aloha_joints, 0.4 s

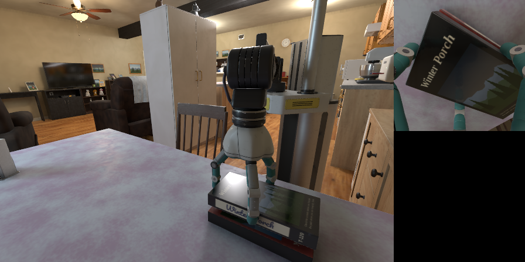R joints -59 186 186 0 -89 -80, 469 701 64, 0 1 -100, -76 65 1, 118, tips 0 -66 148, 59 35 147, -57 34 147. Torso joints 581. Camera 597 1009 302, -10 -95 -29, -99 11 -3
[-1.030, 0.186, 0.186, 0.004, -1.557, -1.401, 0.83, 0.000, -0.066, 0.148, 0.059, 0.035, 0.147, -0.057, 0.034, 0.147, 0.581]

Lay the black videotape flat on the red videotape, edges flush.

[-1.030, 0.187, 0.187, 0.006, -1.557, -1.401, 0.72, 0.000, -0.060, 0.148, 0.040, 0.029, 0.148, -0.038, 0.030, 0.148, 0.564]
